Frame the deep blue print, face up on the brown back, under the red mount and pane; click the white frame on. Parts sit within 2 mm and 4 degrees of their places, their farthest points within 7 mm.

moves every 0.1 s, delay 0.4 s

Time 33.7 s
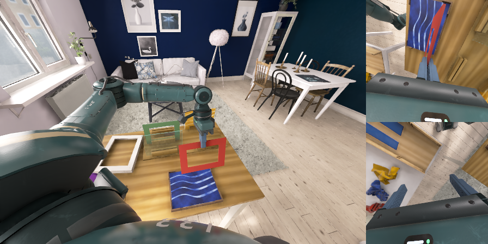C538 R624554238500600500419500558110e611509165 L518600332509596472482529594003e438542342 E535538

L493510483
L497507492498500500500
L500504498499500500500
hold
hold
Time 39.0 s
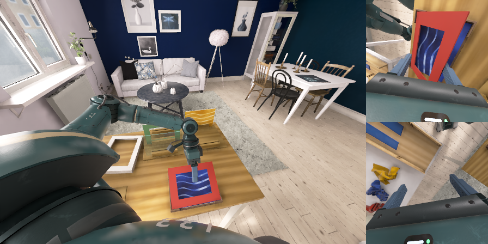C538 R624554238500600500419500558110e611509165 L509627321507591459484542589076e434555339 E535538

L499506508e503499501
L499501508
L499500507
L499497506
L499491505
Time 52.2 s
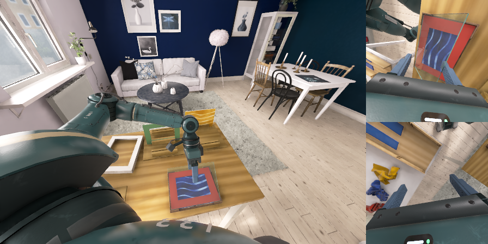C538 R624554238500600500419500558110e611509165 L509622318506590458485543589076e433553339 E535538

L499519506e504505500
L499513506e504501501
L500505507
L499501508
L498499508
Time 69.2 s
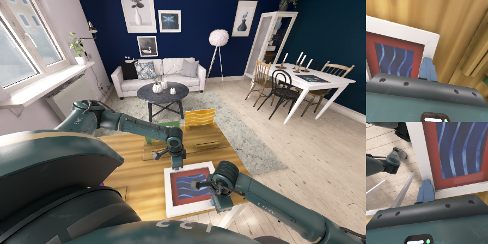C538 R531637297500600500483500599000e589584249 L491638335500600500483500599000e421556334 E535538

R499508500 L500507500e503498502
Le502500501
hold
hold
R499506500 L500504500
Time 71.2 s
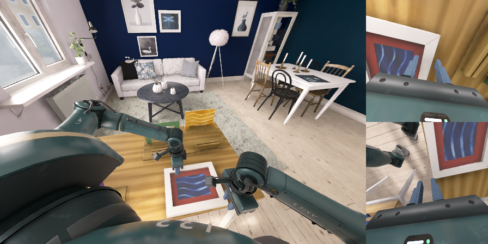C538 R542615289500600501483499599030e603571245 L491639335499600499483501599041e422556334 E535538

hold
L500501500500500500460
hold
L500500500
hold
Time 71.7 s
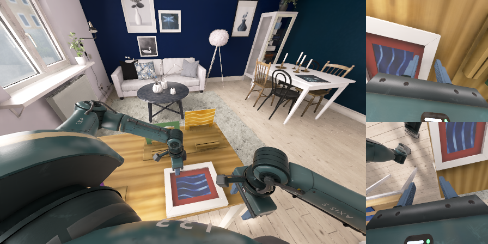C538 R545610287500600500484500599061e606567245 L491640335499600499483500599041e422556334 E535538

hold
hold
hold
hold
L500498500
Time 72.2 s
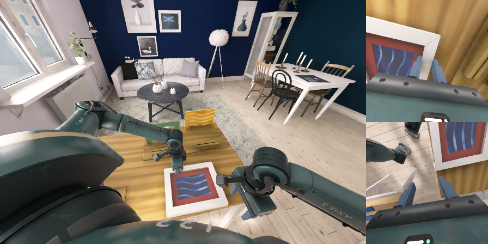C538 R545610287500600500483500599061e606567245 L491640335499600499483500599026e422557334 E535538

L500497500
L500496500
L500496500500500499500
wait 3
L501500500
L501502499
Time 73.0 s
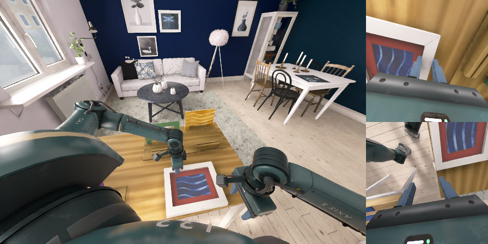C538 R545610287500600500483500599061e606567245 L491639335499600501483499599026e422556334 E535538

L500502499
L499502500500500500513
hold
hold
hold
L500499500
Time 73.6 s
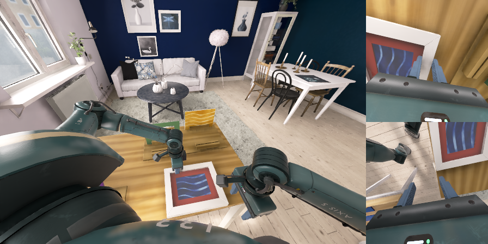C538 R545610287500600500483500599061e606567245 L491640335500600500483500599028e422556334 E535538

L500494500
L499487500500500500521
L497476502
L494465505
L488457508
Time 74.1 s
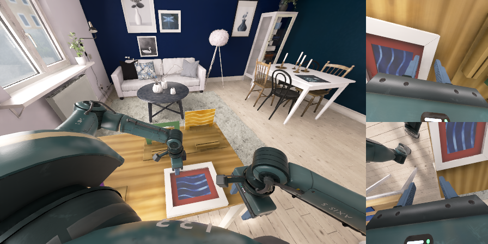C538 R545610287500600500483500599061e606567245 L491639335500600500483500599039e421556334 E535538

L483452511
L482456512
L484463512
L488473509
L493483505
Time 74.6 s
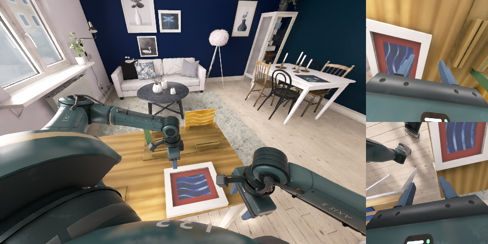C538 R545610287500600500483500599061e606567245 L486620338500600500483500599060e413549331 E535538

L496492502
hold
hold
hold
hold
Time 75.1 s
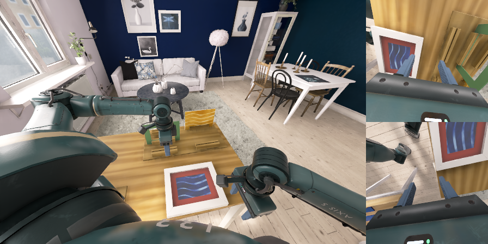C538 R545610287500600500483500599061e606567245 L481607342500600500483500599060e408544327 E535538

hold
hold
hold
hold
hold
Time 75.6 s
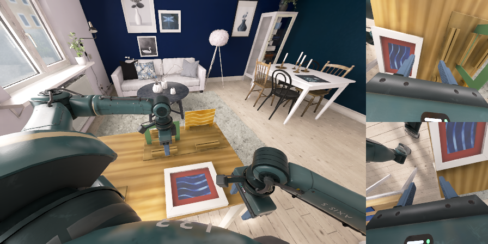C538 R545610287500600500483500599061e606567245 L481607342500600500483500599060e408544327 E535538

hold
hold
hold
hold
hold
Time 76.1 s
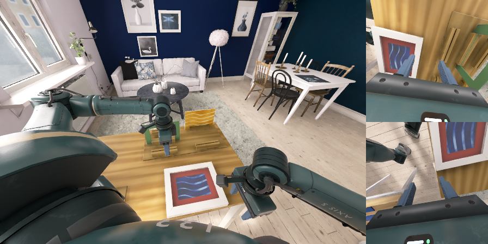C538 R545610287500600500483500599061e606567245 L481607342500600500483500599060e408544327 E535538

done
